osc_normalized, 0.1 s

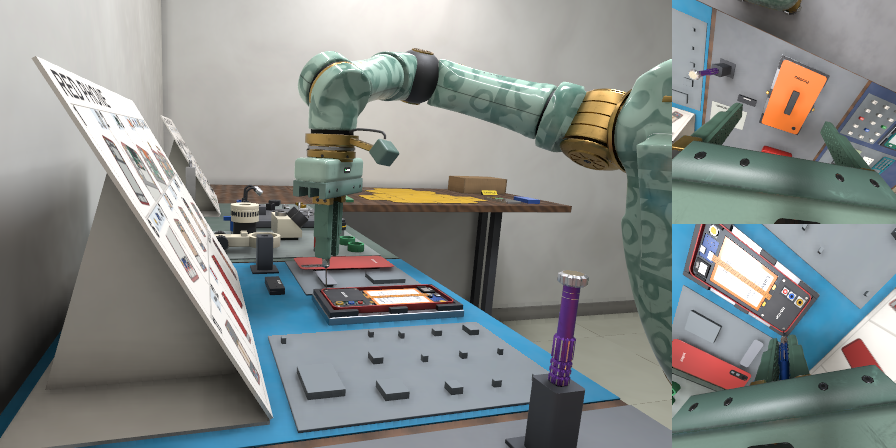R 560 -306 76, 0 0 -100, 77 63 0, 13. L 535 225 234, 0 0 -100, 0 100 0, 110. Base. Camera 807 268 221, -40 -90 -18, -91 40 5

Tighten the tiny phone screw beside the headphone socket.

[-0.003, -0.003, -0.006, -0.003, -0.001, -0.341, 0.99, 0.000, 0.000, 0.000, 0.000, 0.000, 0.000, -1.00, 0.000, 0.000, 0.000]
